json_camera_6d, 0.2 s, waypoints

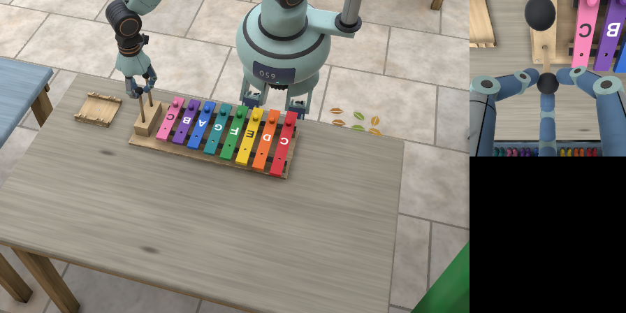R -280 -195 1457, 0 60 80, 70 58 -43, 23, tips 0 -19 146, 17 10 146, -17 9 146. Base. Camera 1235, 0 -60 -80
{"arm": {"position": [-0.280, -0.195, 1.457], "rotation": [0.718, -0.556, 0.419, 0.696, 0.575, -0.429], "gripper": 0.023, "thumb": [0.000, -0.019, 0.146], "index": [0.017, 0.010, 0.146], "middle": [-0.017, 0.009, 0.146]}, "base": [0.000, 0.000, 0.000]}

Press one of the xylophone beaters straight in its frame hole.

{"arm": {"position": [-0.283, -0.196, 1.458], "rotation": [0.718, -0.556, 0.419, 0.696, 0.575, -0.429], "gripper": 0.008, "thumb": [0.000, -0.017, 0.145], "index": [0.014, 0.008, 0.145], "middle": [-0.013, 0.007, 0.145]}, "base": [0.000, 0.000, 0.000]}
